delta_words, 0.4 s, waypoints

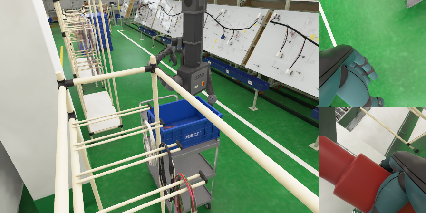R 106 1338 1809, -66 -1 -75, -75 -1 66, 96, tips 16 -11 123, 21 105 124, 4 103 125, -13 105 122. L 96 794 2357, -25 67 69, -60 -67 43, 36, tips 15 -21 125, 21 -72 126, 4 -72 125, -13 -73 122. Base. Camera 1972, -3 50 86, 100 5 0

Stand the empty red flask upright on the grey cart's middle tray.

R right 1 away 2t500498499i500501500m500503500r500502500 L right 0 open 1t500501499i500499500m500499500r500500500 B500500500
